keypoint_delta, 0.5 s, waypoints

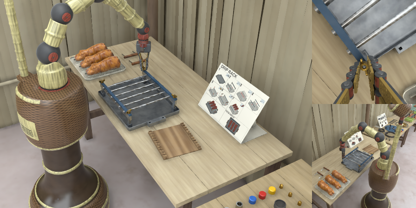R -78 1333 2272, 1 100 -1, -100 1 4, 15. Base. Camera 1462, 0 58 81, 100 0 0

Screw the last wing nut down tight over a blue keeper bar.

R500500500476499475526499525
